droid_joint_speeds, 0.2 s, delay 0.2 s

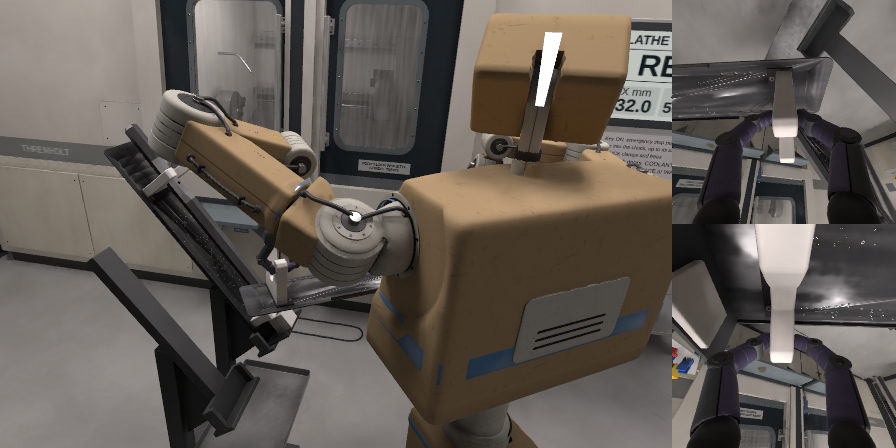R joints 92 40 -86 98 -84 -15 58, 483 -280 1012, 34 0 -94, 1 100 0, 19, tips 0 -21 146, 0 15 146. L joints 124 41 -121 131 -66 -9 86, 393 271 1041, 37 -1 -93, 0 100 0, 19, tips 0 19 145, 0 -16 146. Torso joints 566. Base. Camera -438 488 1525, 85 -35 -40, -37 -93 4

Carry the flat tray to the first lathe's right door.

[0.00, 0.00, 0.00, 0.01, 0.00, 0.00, 0.01, 0.96, 0.000, 0.000, 0.000, 0.000, 0.000, 0.000, 0.00, 0.00, 0.00, 0.01, 0.00, 0.00, 0.01, 0.96, 0.000, 0.000, 0.000, 0.000, 0.000, 0.000, 0.000, 0.131, -0.062, -0.03]
